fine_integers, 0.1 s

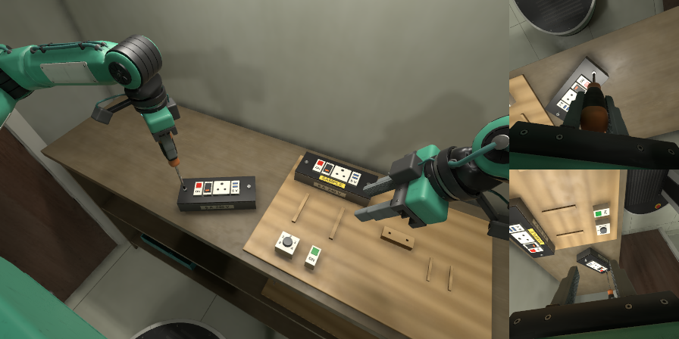R 507 -322 244, 0 56 -83, -100 1 1, 46. L 482 114 205, -1 0 -100, 51 86 -1, 29. Base. Camera 195 -291 635, 56 34 -76, 48 -88 -4
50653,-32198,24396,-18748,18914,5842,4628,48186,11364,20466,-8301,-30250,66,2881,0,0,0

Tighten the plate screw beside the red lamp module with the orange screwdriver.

50658,-32190,24416,-18749,18909,5839,4628,48151,11444,20992,-4088,-31098,55,1889,7,4,1
